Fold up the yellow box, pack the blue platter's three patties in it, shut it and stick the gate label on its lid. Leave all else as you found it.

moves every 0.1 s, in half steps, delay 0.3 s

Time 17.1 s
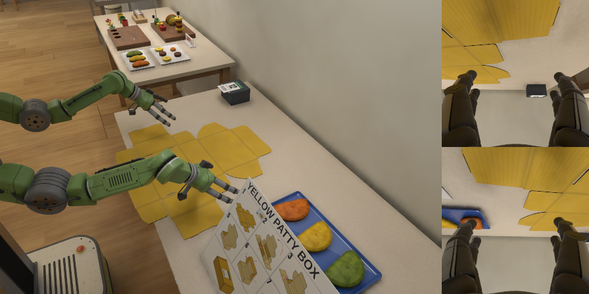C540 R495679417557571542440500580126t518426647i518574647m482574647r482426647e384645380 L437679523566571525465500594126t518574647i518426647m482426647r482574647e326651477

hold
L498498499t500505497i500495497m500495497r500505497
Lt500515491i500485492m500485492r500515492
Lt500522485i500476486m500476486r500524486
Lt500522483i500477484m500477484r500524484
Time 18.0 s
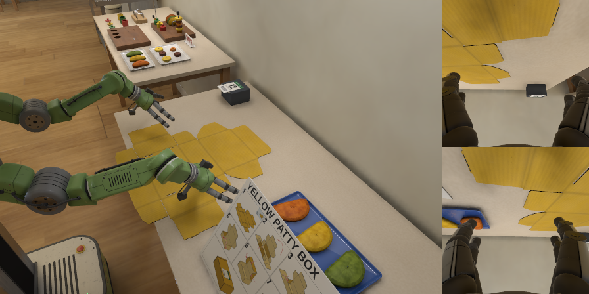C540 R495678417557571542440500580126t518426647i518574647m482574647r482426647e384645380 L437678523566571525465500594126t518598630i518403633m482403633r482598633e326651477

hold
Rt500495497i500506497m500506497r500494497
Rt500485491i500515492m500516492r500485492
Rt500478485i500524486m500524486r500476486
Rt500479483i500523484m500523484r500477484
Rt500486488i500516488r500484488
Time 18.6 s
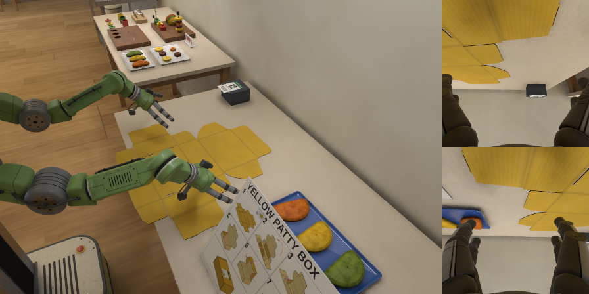C540 R495678417557571542440500580126t518423645i518576646m482576646r482424646e384645380 L437678523566571525465500594126t518600627i518398629m482398629r482602629e326651477

hold
hold
hold
R505510494t500503503i500496503m500496503r500504503 L499510506t500496504i500504503m500504503r500496503
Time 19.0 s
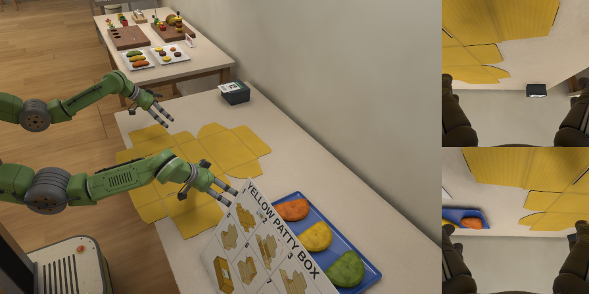C540 R495678417557571542440500580126t518400628i518601630m482600630r482399630e384645380 L437678523566571525465500594126t518600627i518398629m482398629r482602629e326651477

R513522491t500509508i500489506m500490506r500511506 L502522514t500491508i500510506m500510506r500490506
R518528491t500512510i500487509m500487509r500513509 L503530517t500488510i500513508m500513508r500487508
R518528491t500512509i500488508m500488508r500512508 L503530517t500488509i500512508m500512508r500488508
R514528489t500513509i500488508m500490507r500512508 L501528516t500487509i500512508m500512508r500489508
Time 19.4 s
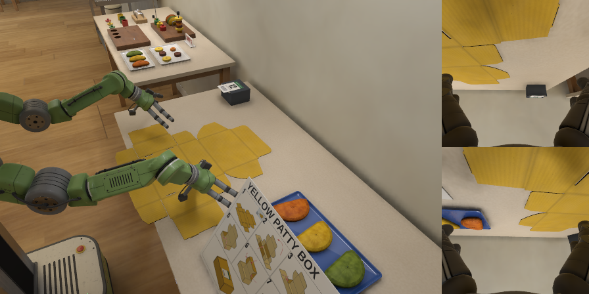C540 R496680416557571542440500580126t518401629i518601630m482599631r482399630e384645380 L437680524566571525465500594126t518599629i518399630m482399630r482600630e326651477

R512526488t500512508i500489507m500489507r500511507 L499528515500500500500t500489507i500512508m500512508r500488508
R511528490t500511507i500486508m500486507r500513508 L498530513t500490506i500513508m500513508r500487508
R511528492t500509505i500488506m500486506r500512506 L499528511t500492505i500512506m500512506r500486506
R508530493t500508502i500488503m500488503r500512503 L498528510t500493503i500512504m500512504r500487504
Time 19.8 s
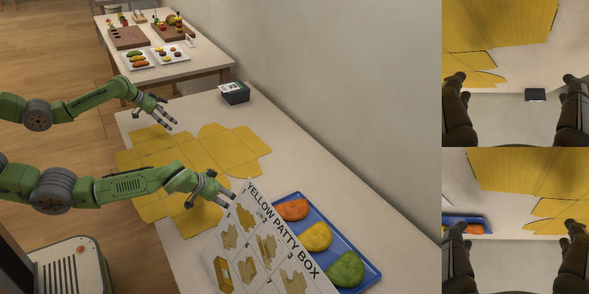C540 R500687414556571542440500580126t518416641i518585640m482585640r482415640e387645380 L438687528566571525465500594126t518583641i518414640m482414640r482586640e327652478

R505528494t500507501i500490501r500512501 L498526508t500493501i500511501m500511501r500489501
R504522495t500505500i500494500m500495500r500506500 L497524505t500494500i500506500m500506500r500495500
R500520496t500504500i500495500m500495500r500505500 L496520503t500495500i500504500m500504500r500496500
R499514497t500503500i500496500r500503500 L497516501t500498500i500503500m500503500r500497500
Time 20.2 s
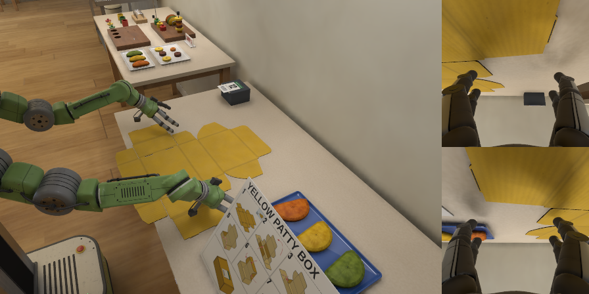C540 R503693412556571542440500580126t518428647i518570647m482569647r482430647e390645379 L438693530566571525465500594126t518573647i518429647m482429647r482570647e328653479

R496510498t500503500m500497500 L498512499t500497500
R496512500500500500500t500503500 L496514498t500497500
R494514499t500502501i500492502m500495501r500506501 L494514499i500506502m500505501r500496501
R480512504t500510502i500479503m500482502r500518502 L484512506t500488502i500522503m500520502r500480502
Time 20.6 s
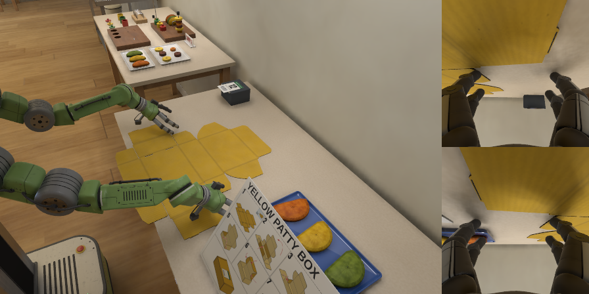C540 R503696412557570542440500580116t518434647i518566646m482564647r482436647e391645379 L438696531567570525465501594118t518567647i518434646m482435647r482564647e328653480

R463512507t500519502i500467502m500470501r500529501 L472512511t500478502i500538502m500535501r500465501
R454512509496502500500t500499499i500501500m500505499r500494499 L465510514501502503500t501477501i500536499m500533499r500467499
R451512510i500510499 L460512514t501508498i500490498m500484498r500516498
R452512513t501489497i500522498 L463514513501502503500t501519497i500475497
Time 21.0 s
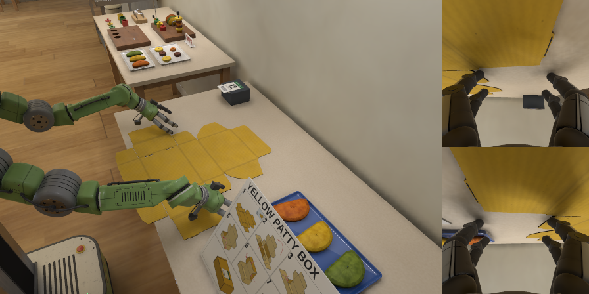C540 R502696413557570543441498580102t518441648i518559647m482553648r482447648e390645379 L437697531567570525465501594102t517559648i518442648m482447648r482553648e327654480

R453512515497500501500t500496499i500520497 L463512513501502503500t502525496i500466496
R451510514i500519496 L464512511t501508498i500472495r500512498
R451510514497500501500i500520496 L465510512501502503500t500499500i500480495
R450512516t500501500i500523495 L466510511501504503500i500482495
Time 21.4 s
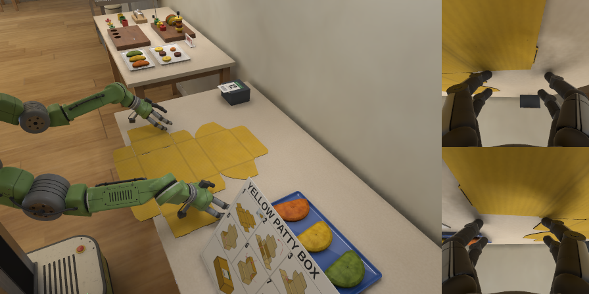C540 R493697414558570542442499582100t519437646i518553648m482561647r482438647e381650379 L430697535567570524466501594099t518562647i518447648m482444648r482556648e323655479

R450512516499500502500i500526494 L466508511
R453512515i500528493 L467508509t500499501
R455512516499500502500i500530492 L472508509501502503500i500486496
R459512516i500532491 L475508506i500487496
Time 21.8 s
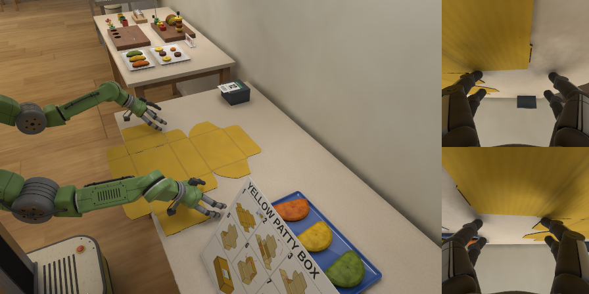C540 R486696416559570541443500582099t518437647i518552648m482562647r482437646e373653379 L424697538567570523467501594112t518564646i518436646m482438647r482562647e319656479

R463514513497500501500i500530491 L478508505499502502500t500499500
R472506507497502501500 L480508506i500495498
R476504504i500495502 L480508504499502502500i500501500
R483504503i500484506 L483506503t502502500i500505502
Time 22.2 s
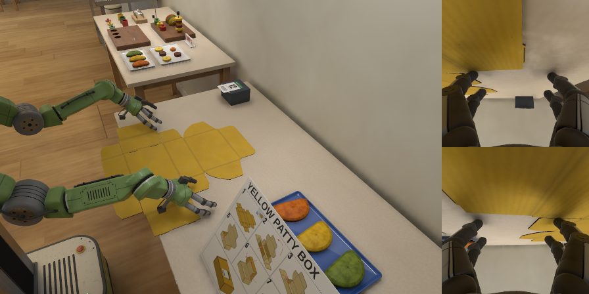C540 R477697419559570541444499583125t518436646i518577643m482563647r482437646e365656379 L418697540567570523468500595120t518562647i518427644m482438647r482562647e316657479

R488504503502502501500i500481506 L488506503499502502500i500508503
R490504502t501503501i500481506 Li500511503
Rt501503501i500481505 Lt502502499i500511503
Ri500482504 L496508498i500511503
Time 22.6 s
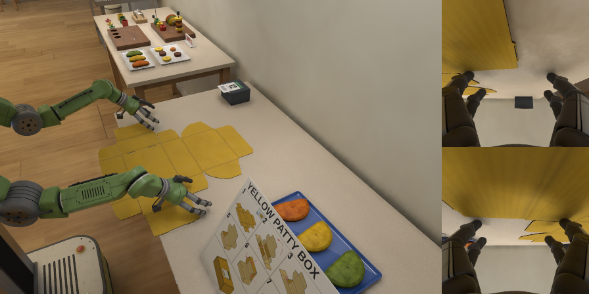C540 R474697420559570540444500583126t518435646i518579642m482563647r482437646e361657379 L415697541567571522469500595122t518562647i518424643m482438647r482562647e314657478

Rt501503501i500482504 Li500510502
R499506497i500483504 Li500509502
R503498495i500484503 Lt501502500i500509502
R510490489496500500500t501502500i500485503 Li500508502
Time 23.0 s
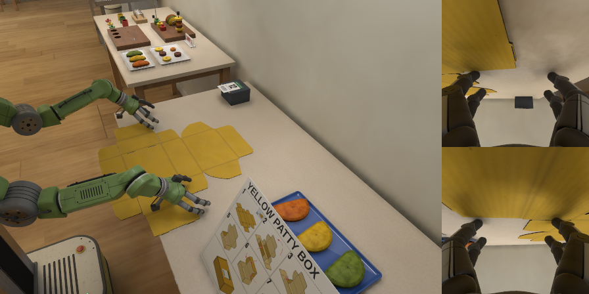C540 R473697420559570540445499583115t518437647i518568645m482563647r482437646e360657379 L415697542567571522470499595114t519563646i518432645m482438647r482562647e314657479

R533488473493498497500t500499499 Lt501501500i500508502
R550490460491496496500i500499500 Li500508502
R540500468i500508499 Li500508502
R515510487t499499500i500511498 Li500508502
